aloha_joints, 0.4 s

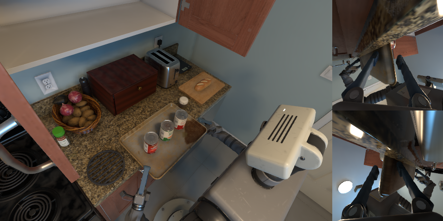R joints -13 26 6 86 -54 99 -53, 403 -279 928, 37 73 57, 26 51 -82, 58. L joints -23 -1 10 104 -72 88 -49, 367 137 929, 49 -66 57, -35 46 82, 57. Camera 112 377 1768, 43 -51 -75, -66 -74 12
[-0.399, -0.009, 0.173, 1.815, -1.253, 1.531, -0.858, 0.46, -0.222, 0.458, 0.105, 1.503, -0.938, 1.726, -0.921, 0.46]

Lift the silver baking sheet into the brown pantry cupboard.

[-0.402, -0.008, 0.173, 1.817, -1.250, 1.530, -0.857, 0.28, -0.222, 0.459, 0.105, 1.504, -0.937, 1.724, -0.920, 0.28]
